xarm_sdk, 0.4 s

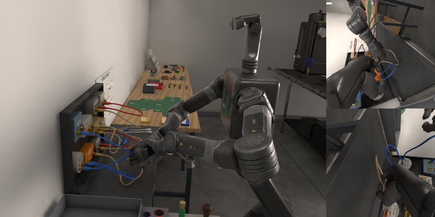R 471 31 879, 63 -36 -69, 44 90 -7, 0, tips 18 37 105, 19 54 108, 7 45 63, -10 43 56, -22 42 50. L 410 217 973, 72 1 -70, -1 100 0, 10, tips 17 -29 106, 18 -65 108, 7 -44 74, -10 -40 66, -21 -39 60. Base. Camera 307 1227 1513, 3 -96 -29, -100 -4 4
right.set_servo_cartesian([471.2, 30.7, 879.3, -174.2, 45.9, 158.1])
right.set_gripper_position(0)
right.move_thumb(17.9, 36.6, 105.5)
right.move_index(19.1, 53.6, 107.6)
right.move_middle(6.6, 44.8, 62.6)
right.move_ring(-10.1, 43.2, 55.8)
right.move_little(-22.0, 41.9, 50.4)
left.set_servo_cartesian([410.2, 217.4, 973.0, -179.9, 45.9, -179.3])
left.set_gripper_position(88)
left.move_thumb(17.3, -29.1, 106.2)
left.move_index(17.9, -64.6, 107.9)
left.move_middle(6.5, -43.6, 74.4)
left.move_ring(-9.6, -40.2, 66.4)
left.move_little(-21.4, -38.8, 59.9)
base.move(0.0, 0.0, 0.0)

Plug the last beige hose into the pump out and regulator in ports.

right.set_servo_cartesian([477.7, 56.7, 930.4, -166.1, 45.0, 177.0])
right.move_thumb(19.8, 51.5, 97.4)
right.move_index(22.0, 39.9, 99.2)
right.move_middle(6.6, 44.6, 63.1)
right.move_ring(-10.2, 43.4, 55.6)
right.move_little(-21.4, 41.4, 50.8)
left.set_servo_cartesian([410.2, 217.4, 972.9, -180.0, 45.9, -179.4])
left.set_gripper_position(87)
left.move_thumb(17.4, -28.9, 106.3)
left.move_index(17.4, -64.4, 107.7)
left.move_middle(6.6, -43.7, 74.1)
left.move_ring(-9.7, -39.6, 66.4)
left.move_little(-20.4, -38.9, 60.0)
